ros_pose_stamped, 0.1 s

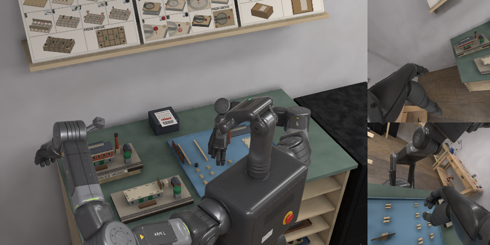R 374 -309 107, -5 8 -100, -55 83 9, 14, tips 15 33 125, 24 61 125, 7 61 125, -10 40 66, -21 39 59. L 382 395 501, 0 0 -100, -100 0 0, 96, tips 15 12 123, 21 -106 124, 4 -106 125, -13 -107 122, -28 -104 102. Base. Camera -587 888 1454, 56 -57 -60, -71 -71 1
right_pose: {position: {x: 0.3738, y: -0.3087, z: 0.1072}, orientation: {x: 0.290, y: -0.956, z: -0.045, w: 0.011}}
right_gripper: {position: 0.0138}
right_thumb: {thumb_x: 0.0148, thumb_y: 0.0326, thumb_z: 0.1246}
right_index: {index_x: 0.0239, index_y: 0.0615, index_z: 0.1253}
right_middle: {middle_x: 0.0067, middle_y: 0.0613, middle_z: 0.1251}
right_ring: {ring_x: -0.0096, ring_y: 0.0397, ring_z: 0.0660}
right_little: {little_x: -0.0215, little_y: 0.0392, little_z: 0.0591}
left_pose: {position: {x: 0.3818, y: 0.3949, z: 0.5011}, orientation: {x: 0.707, y: -0.707, z: 0.000, w: 0.002}}
left_gripper: {position: 0.0960}
left_thumb: {thumb_x: 0.0150, thumb_y: 0.0120, thumb_z: 0.1231}
left_index: {index_x: 0.0211, index_y: -0.1056, index_z: 0.1242}
left_middle: {middle_x: 0.0040, middle_y: -0.1062, middle_z: 0.1253}
left_ring: {ring_x: -0.0125, ring_y: -0.1069, ring_z: 0.1215}
left_little: {little_x: -0.0281, little_y: -0.1044, little_z: 0.1022}
base: {forward: 0.0000, left: 0.0000, turn_left: 0.000}

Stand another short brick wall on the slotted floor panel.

right_pose: {position: {x: 0.3464, y: -0.3701, z: 0.1006}, orientation: {x: 0.400, y: -0.916, z: -0.035, w: 0.017}}
right_thumb: {thumb_x: 0.0148, thumb_y: 0.0321, thumb_z: 0.1238}
right_index: {index_x: 0.0239, index_y: 0.0614, index_z: 0.1253}
right_middle: {middle_x: 0.0067, middle_y: 0.0619, middle_z: 0.1251}
right_ring: {ring_x: -0.0095, ring_y: 0.0397, ring_z: 0.0661}
right_little: {little_x: -0.0213, little_y: 0.0393, little_z: 0.0591}
left_pose: {position: {x: 0.3818, y: 0.3949, z: 0.5010}, orientation: {x: 0.707, y: -0.707, z: 0.000, w: 0.003}}
